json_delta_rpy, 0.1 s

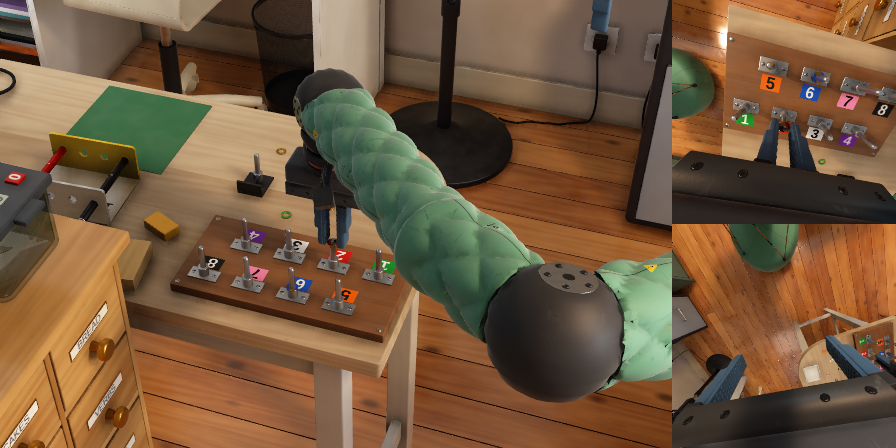R 542 31 323, 0 0 -100, 0 100 0, 110. L 786 352 72, 0 0 -100, 99 14 0, 15. Camera 251 1322 1056, 36 -66 -66, -88 -47 -2

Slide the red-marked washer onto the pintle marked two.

{"right": {"position": {"x": 0.0, "y": -0.1, "z": 0.0}}, "left": {"position": {"x": 0.8, "y": 0.7, "z": -2.7}, "grip": 0.08}}
